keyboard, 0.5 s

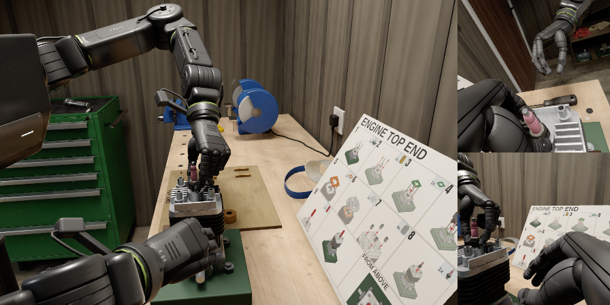R -74 287 401, -4 63 78, 87 -36 34, 11, tips 13 27 105, 18 51 105, 3 51 105, -10 52 102, -23 53 92. L -69 262 543, -28 94 -18, -50 1 86, 8, tips 14 -24 105, 13 -53 105, 5 -37 53, -9 -35 48, -18 -35 43. Base. Camera 462, -1 35 94, 100 4 0

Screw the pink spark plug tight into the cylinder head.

R> s1 L> r1 s2 e37 x8 ring 0 -1 -1
